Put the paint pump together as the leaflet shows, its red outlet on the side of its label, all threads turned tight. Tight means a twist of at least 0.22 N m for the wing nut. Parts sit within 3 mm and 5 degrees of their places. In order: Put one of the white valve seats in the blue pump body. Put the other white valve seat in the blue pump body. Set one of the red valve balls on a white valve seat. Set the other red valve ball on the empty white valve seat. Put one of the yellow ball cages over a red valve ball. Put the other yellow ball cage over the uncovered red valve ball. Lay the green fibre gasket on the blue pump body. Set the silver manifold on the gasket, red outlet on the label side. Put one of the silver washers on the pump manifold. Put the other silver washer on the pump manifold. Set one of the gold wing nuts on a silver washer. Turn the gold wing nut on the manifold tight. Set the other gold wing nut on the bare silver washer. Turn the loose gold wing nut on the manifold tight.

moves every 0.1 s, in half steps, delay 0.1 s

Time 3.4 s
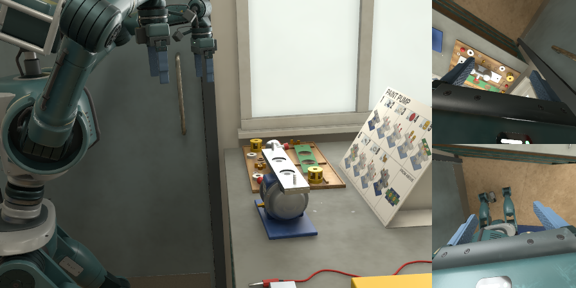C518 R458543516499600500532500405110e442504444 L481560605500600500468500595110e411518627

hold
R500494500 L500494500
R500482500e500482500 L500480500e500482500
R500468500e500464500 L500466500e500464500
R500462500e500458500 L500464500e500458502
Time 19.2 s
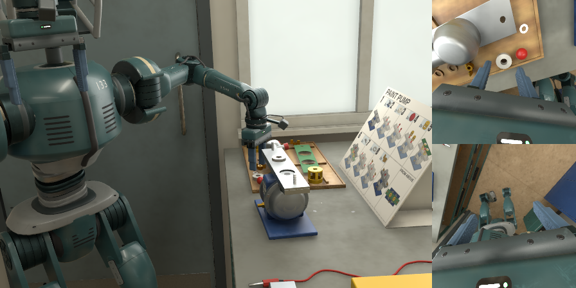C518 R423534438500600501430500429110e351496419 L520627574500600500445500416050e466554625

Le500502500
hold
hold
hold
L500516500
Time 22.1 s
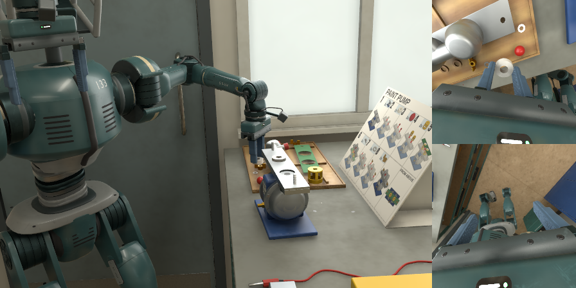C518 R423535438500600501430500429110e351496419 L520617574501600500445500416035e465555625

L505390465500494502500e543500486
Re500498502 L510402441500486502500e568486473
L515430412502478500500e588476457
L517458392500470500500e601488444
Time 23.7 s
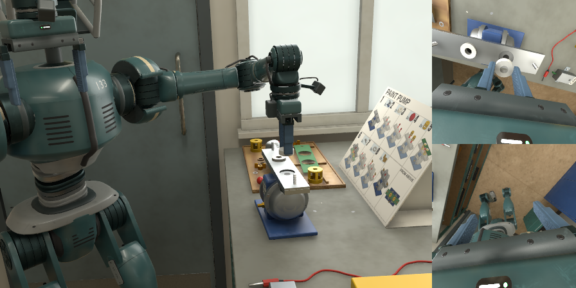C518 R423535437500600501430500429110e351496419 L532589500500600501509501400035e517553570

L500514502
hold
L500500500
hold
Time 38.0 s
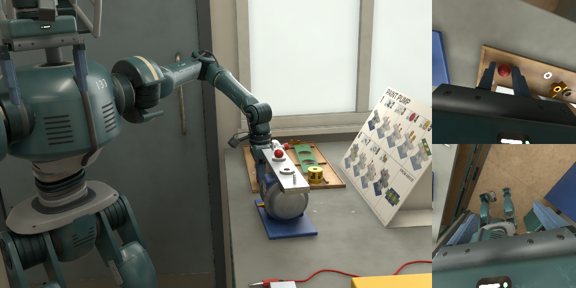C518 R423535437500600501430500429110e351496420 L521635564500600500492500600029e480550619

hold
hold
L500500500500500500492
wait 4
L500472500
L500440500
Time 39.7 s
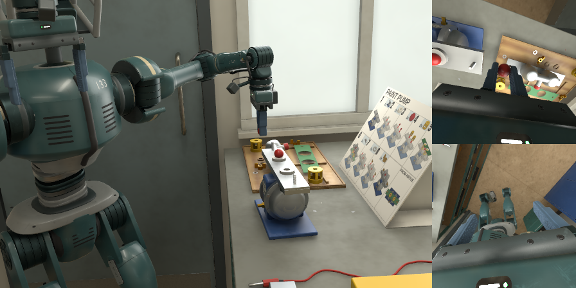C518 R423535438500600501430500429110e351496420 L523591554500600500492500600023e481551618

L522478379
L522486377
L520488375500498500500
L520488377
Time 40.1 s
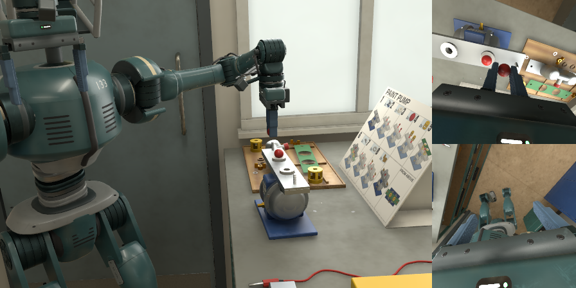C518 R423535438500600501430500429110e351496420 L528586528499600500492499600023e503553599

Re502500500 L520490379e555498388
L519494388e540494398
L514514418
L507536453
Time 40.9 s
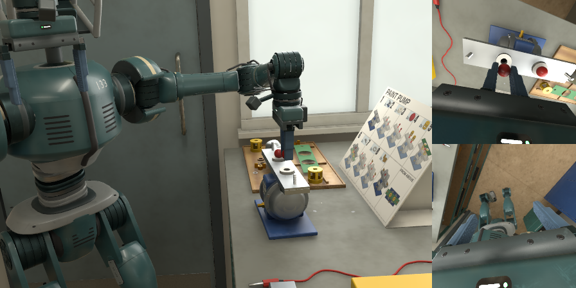C518 R423535438500600501430500429110e351496420 L532591499500600500491500600023e517556570

hold
hold
L502514500
L502526498
L502530500
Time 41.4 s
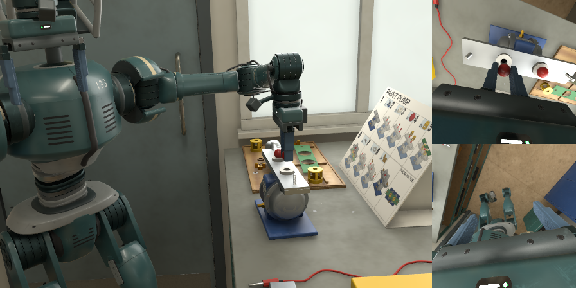C518 R423535438500600501430500429110e351496419 L532593499500600500491500600023e517556570

L500526500
hold
L500506500
L500500500
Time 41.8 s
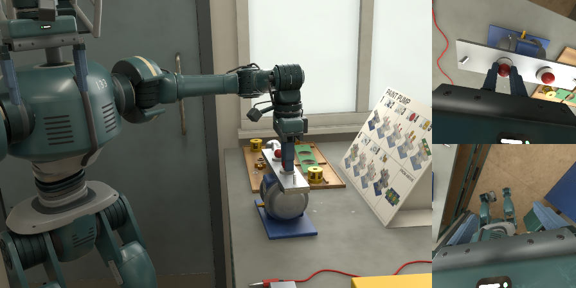C518 R423535438500600501430500429110e351496419 L532598499500600500491500600023e516558571

hold
L500500500500500500511
hold
hold
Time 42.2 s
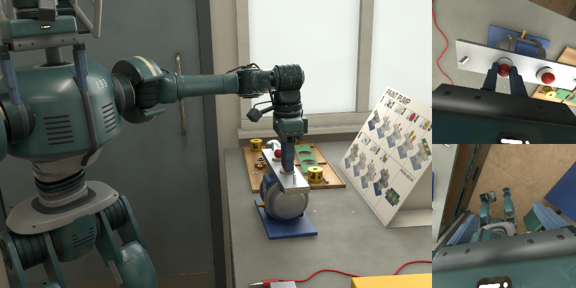C518 R423535438500600501430500429110e351496419 L533598499500600500491500600023e516558571

hold
L500494500
L500472500
L498452504500496500525
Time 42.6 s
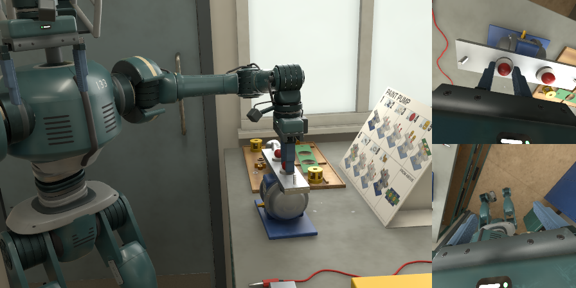C518 R423535438500600501430500429110e351496419 L533598499500600500491500600034e516558571

L498452516500484500500
L499464528500468500500
L498484542500450500500
L497500553500438500500
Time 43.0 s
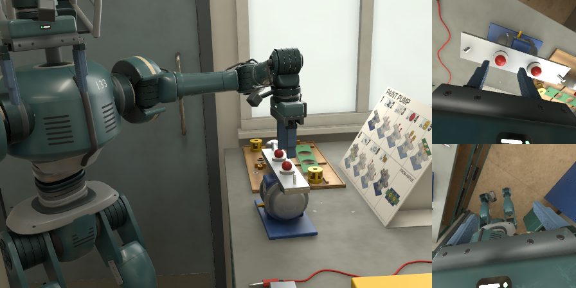C518 R423535437500600501430500429110e351496419 L532589502500600500479500598059e516555572

L496508559500432500500
L496510561500430500500
L496512561500430502500
L498512560500430502500
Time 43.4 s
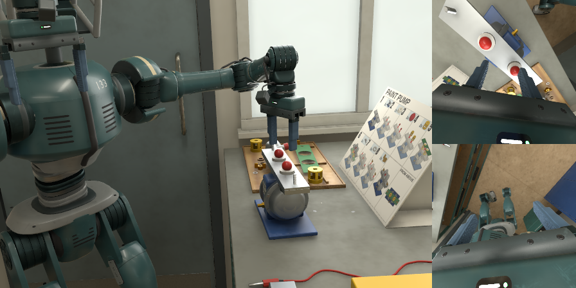C518 R423535438500600501430500429110e351496419 L531589515500600500435500576059e512555584

L498512559500432500500
L496510559500432500500
L496510561500430500500
L496510561500430500500
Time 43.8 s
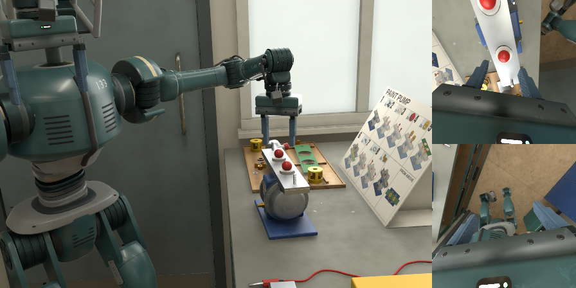C518 R423535437500600501430500429110e351496419 L531592528500600499406500534059e505554596

L498512560500432502500
L498510559500432502500
L496510559502430500500
L496510561502430500500e458496540
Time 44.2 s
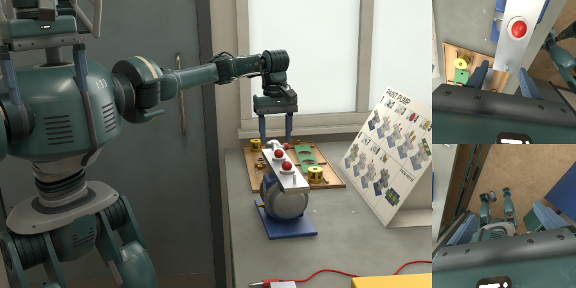C518 R423535438500600501430500429110e351496419 L530594541499600499402499482059e496552607

L496512561500432500500e455498537
L498512559500432500500
L496512561500432500500
L498510557500436500500
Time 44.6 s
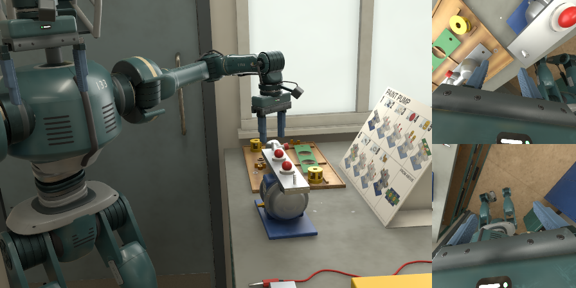C518 R423535438500600501430500429110e351496420 L529597554500600500424500435059e486551615

L497504534500460500500
L499502512500486500500
hold
hold
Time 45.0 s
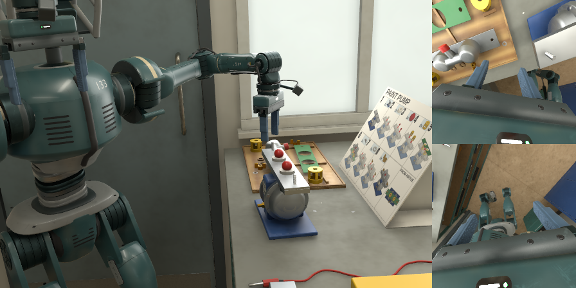C518 R423535438500600501430500429110e351496420 L529598562500600499447499415059e480549619

L498504524500472500500
L497508551500442500500e466498518
L496510561500430502500e456498522
L498510560500432500500e460498518
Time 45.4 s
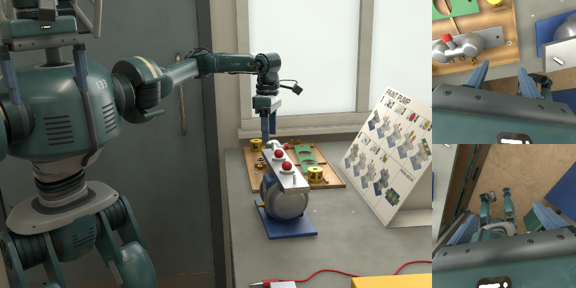C518 R423535437500600501430500429110e351496420 L528599567500600500466500406059e476549621

L498512560500432500500
L496510559500430500500
L496510561500430502500
L496512561500432500500
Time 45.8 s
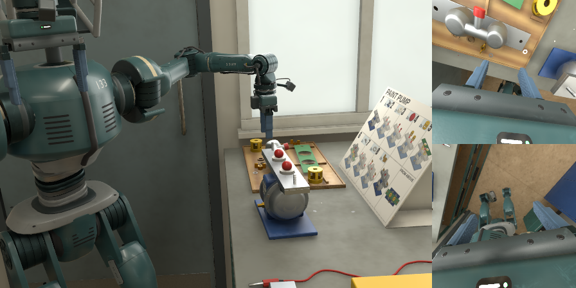C518 R423535438500600501430500429110e351496419 L528601580500600499518499402059e467548624

L498512559502432500500e469500509
L496510559502432500500
L496510561500432500500
L496510561500430500500
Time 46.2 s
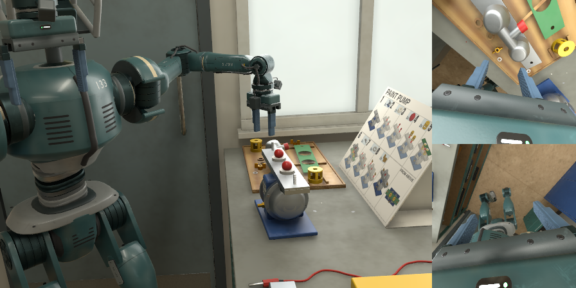C518 R423535437500600501430500429110e351496419 L527604593500600500564500423059e460547626

L498512559500430500500e478498504
L498512560500432502500e480502504
L498510560500432500500e480502504
L496510561500432500500e484496502
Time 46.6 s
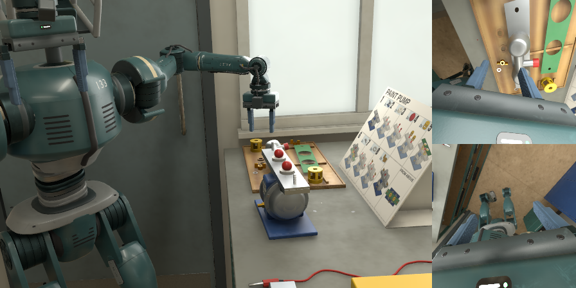C518 R423535437500600501430500429110e351496419 L526606606500600500594500466059e454546627

L496510559500432500500e486496501
L496512559500430502500e488498501
L498510559500430500500e492498501
L496510561502432500500e492500501
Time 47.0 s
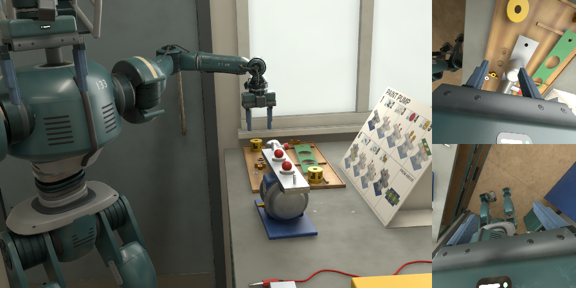C518 R423534437500600501430500429110e351496420 L526608619500600500598500518059e451545628

L496510561500432500500e494500501
L496512561500434500500e498502500
L496520563500448500500e506510501
L498528560500464500500
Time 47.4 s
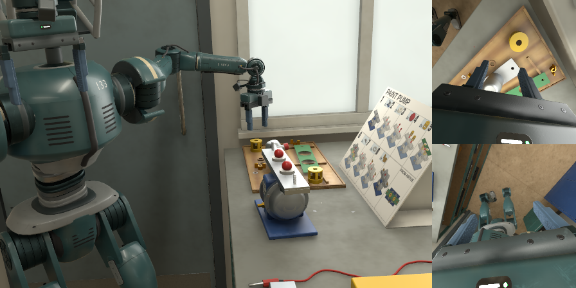C518 R423535437500600501430500429110e351496420 L525611632500600500577500564059e450545628

L499540546502482500500
L501548528
L501532512
L500512504500500500500
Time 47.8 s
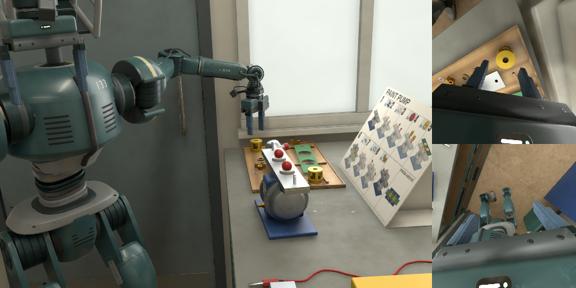C518 R423535438500600501430500429110e351496420 L524619642500600500565500576059e452548628

hold
hold
L500516498
L500536498
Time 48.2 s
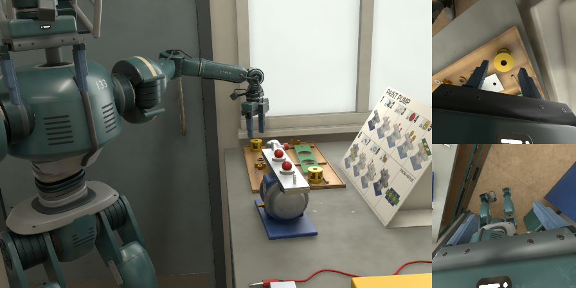C518 R423535437500600501430500429110e351496420 L524620643500600500565500576059e453549628

L500546498
Re500500498 L500548500e508522499
L500540500e504520500
L500530500e506512499
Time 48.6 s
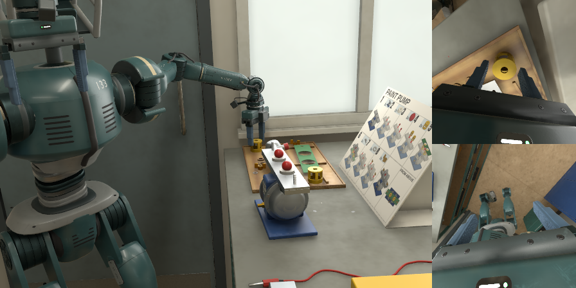C518 R423535438500600501430500429110e351496419 L524629643500600500565500576059e454552628

L498516500e504508502
hold
hold
hold
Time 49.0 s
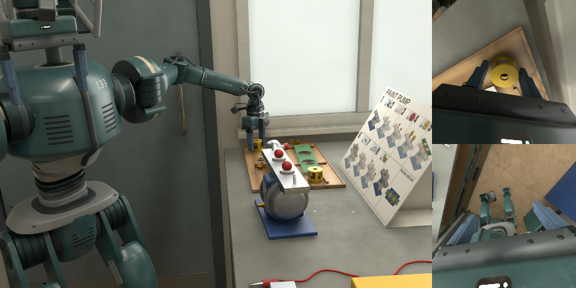C518 R423535437500600501430500429110e351496419 L524634643500600500565500576059e455554628

L500500500500500500480
hold
hold
hold
hold
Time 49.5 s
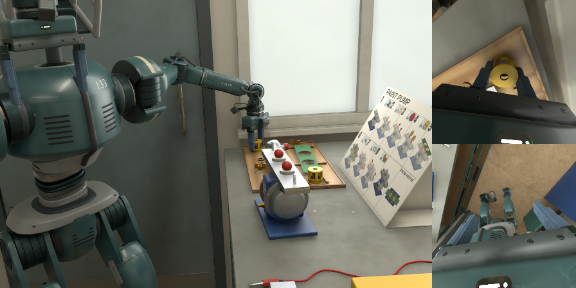C518 R423535437500600501430500429110e351496419 L524634643500600500565500576044e455554628

hold
L500500500500500500492
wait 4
L500474500
L500444500
L500418496
L501402488500502500500e482466500
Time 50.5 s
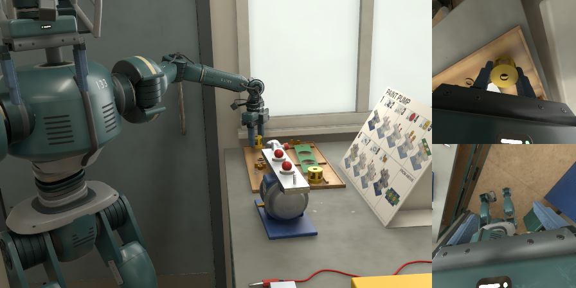C518 R423535438500600501430500429110e351496419 L524628643500600500565500576044e454552628

L501400470500510500500e482470500
L501412452500520500500e488474499
L505432431500538500500e494480499
L506452415498556502500
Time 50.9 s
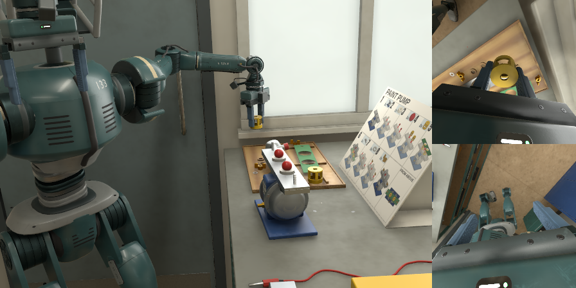C518 R423534438500600501430500429110e351496419 L525607637501600501571499571044e450545628

L506468399498564502500
L505478387500566500500
L504482383500564500500e522506498
L504482383498564500500
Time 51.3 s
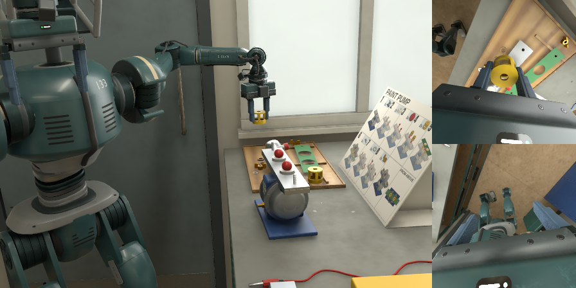C518 R423535438500600501430500429110e351496419 L526599615500600501595500533044e451542627

L507482385498564500500
L507482385498564500500
L506484383500564500500
L506484383500564502500e574518478
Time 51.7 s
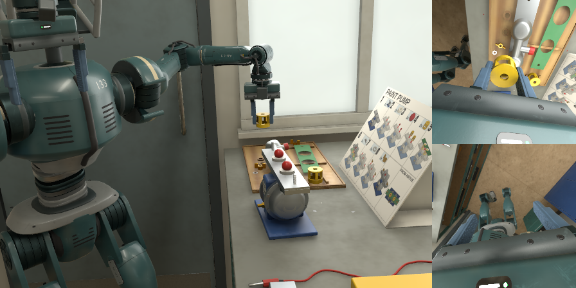C518 R423535438500600501430500429110e351496419 L527595590500600500599500485044e461543626

L506482383498564502500
L507480385498564500500
L505482385500564500500
L505482385500564500500
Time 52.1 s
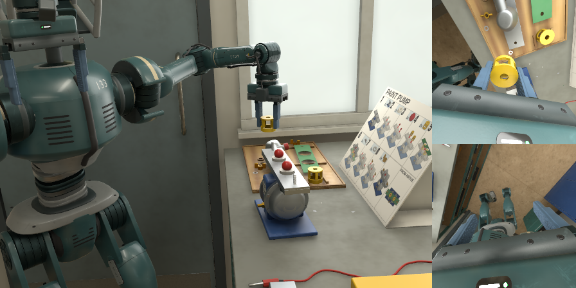C518 R423535438500600501430500429110e351496419 L528591565499600500580501440044e478546619

L506484383500564500500
L507484385500564500500
L505482391498560500500
L504484399498554500500
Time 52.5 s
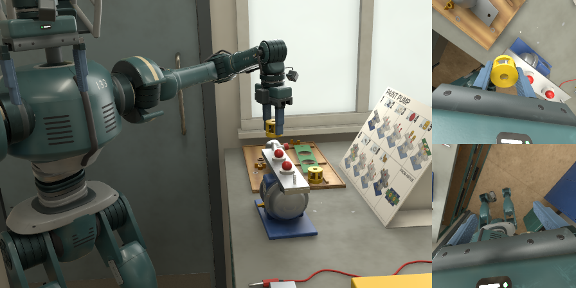C518 R423535438500600501430500429110e351496419 L529588540499600501543501410044e498552604

L504490423500542500500
L503498447500528498500
L501510474498514498500
L499518492
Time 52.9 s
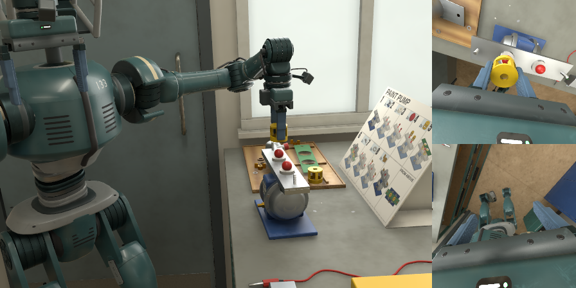C518 R423535437500600501430500429110e351496419 L530585522500600501512501401044e509556589

L500514502500500500500
hold
hold
hold
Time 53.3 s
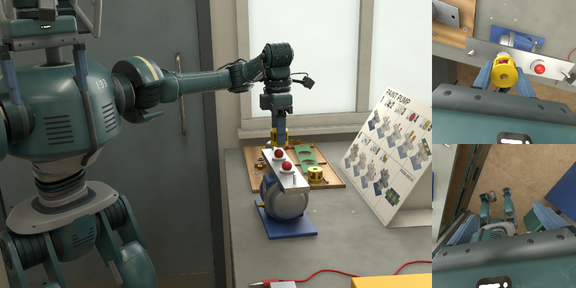C518 R423535438500600501430500429110e351496419 L530588521500600500509500400044e509557589

L498516500
L496530500
L498536500
L500534500
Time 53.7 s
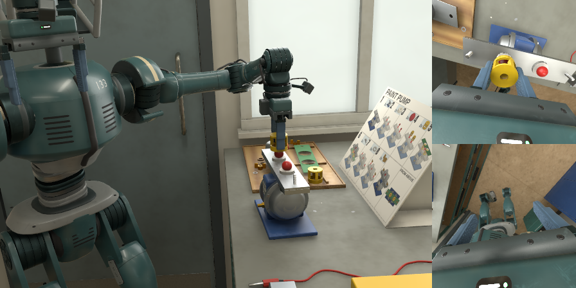C518 R423535438500600501430500429110e351496419 L530592522500600500510500400044e508557590

L500528500
L500520502
L500510500
hold
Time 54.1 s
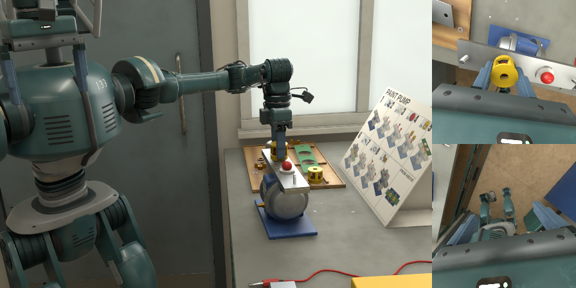C518 R423535438500600501430500429110e351496419 L530598522500600500510500400044e508558591

hold
hold
L500502500
L500504500
L500504500
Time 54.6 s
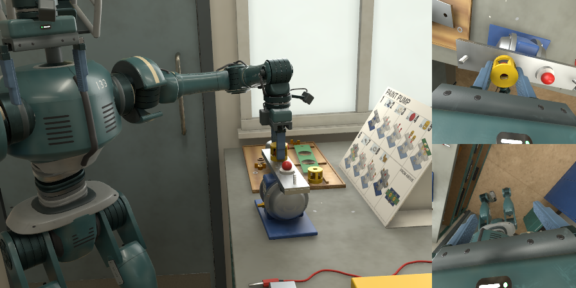C518 R423535438500600501430500429110e351496419 L530598521500600500510500400044e508558591

L500502500500500500510
hold
hold
hold
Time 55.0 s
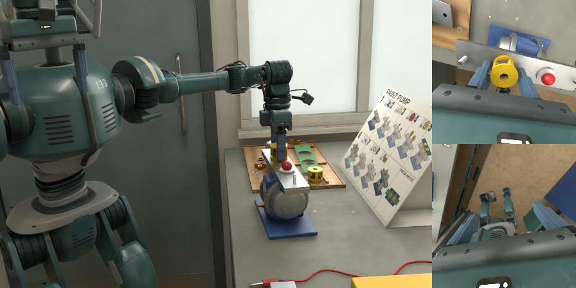C518 R423535437500600501430500429110e351496419 L530598522500600500509500400054e508558592

L500496500
L500476500
L502452504498500500505
L512432517
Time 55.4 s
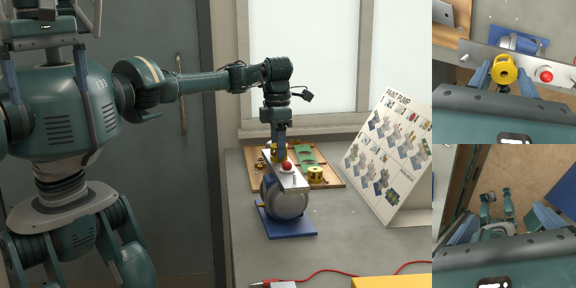C518 R423535438500600501430500429110e351496419 L530595522500600500509500400056e508558591

L525430534
L544468556
L558512575502502500500
L565536584
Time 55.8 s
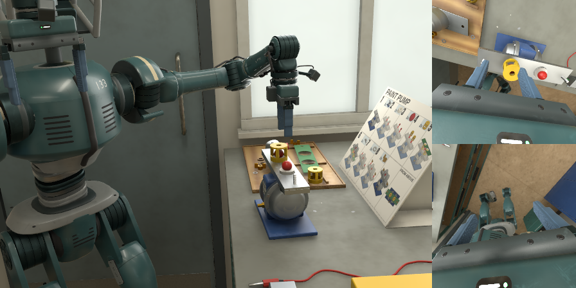C518 R423535437500600501430500429110e351496419 L537585531500600500509500400059e507556593

L567544584
L565546582
L562546580500502500500
L560552576
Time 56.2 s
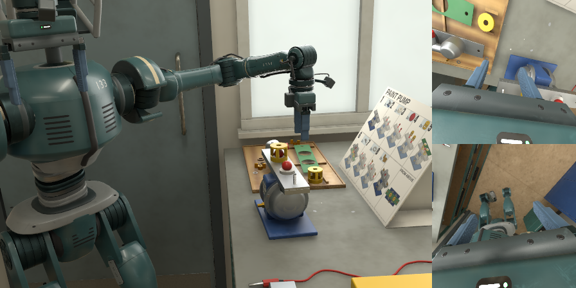C518 R423535437500600501430500429110e351496419 L551595549499600500508500400059e501554601

L555564571
L544578554500500498500
L530586537
L516578520
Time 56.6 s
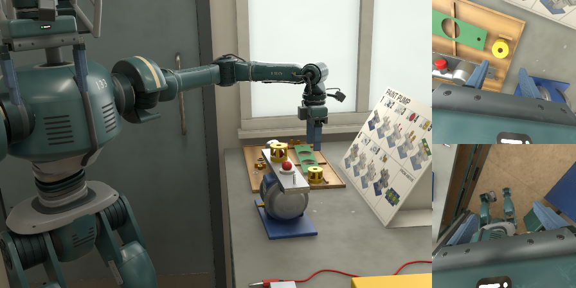C518 R423535438500600501430500429110e351496419 L562610562499600500508500400059e499554603

L507560507
L502534500
hold
hold
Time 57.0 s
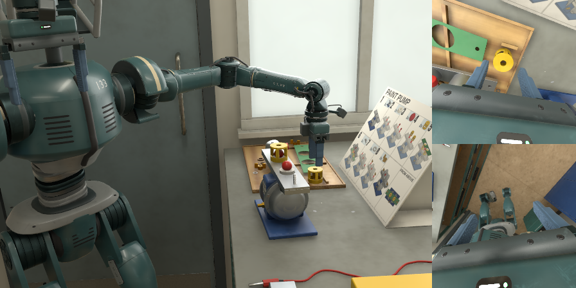C518 R423535437500600501430500429110e351496419 L563620564500600500508500400059e499555603

hold
hold
L498518502
L498536504
L500546502
